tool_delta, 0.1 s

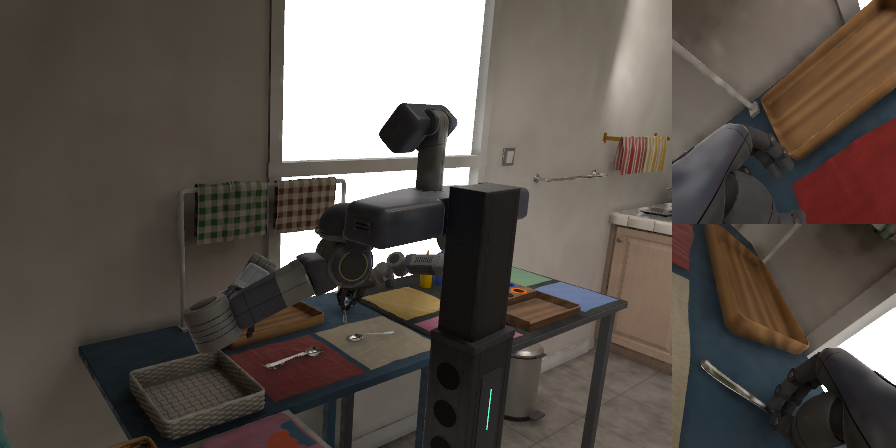R 62 684 1764, -31 94 12, -95 -31 -5, 0, tips 15 42 123, 23 54 125, 6 55 125, -9 40 61, -21 40 56. L -227 614 1379, 0 100 1, 60 1 -80, 39, tips 14 -19 124, 24 -73 125, 6 -74 125, -10 -40 66, -21 -39 60. Base. Camera 706, 1 22 98, 100 -4 0

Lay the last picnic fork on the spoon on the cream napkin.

R498502494501500500517t500488501i500509500m500508500r500499502l500499504 L500500500500500500499t500500500m500500499r500500500l500500500 B500500500
